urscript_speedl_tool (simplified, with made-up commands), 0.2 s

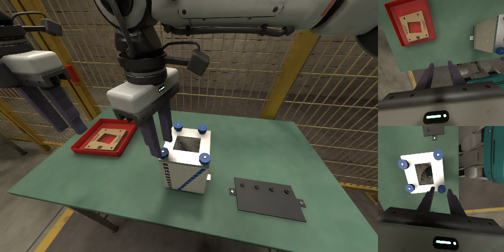R -67 241 208, 0 100 1, -40 1 -92, 42. L -300 211 240, 0 100 0, 99 0 -16, 46. Base. Head 1 41. Camera 472, 0 65 76, 100 0 0

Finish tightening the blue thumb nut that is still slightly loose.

right: speedl(in_tool([0.002, 0.010, 0.081, 0.02, -0.01, -0.80]), a=5)
right: rq_move(172)
left: speedl(in_tool([0.000, 0.000, 0.000, 0.00, 0.00, 0.00]), a=5)
left: rq_move(164)
set_base([0.000, 0.000, 0.00])
set_head([0.00, 0.00])
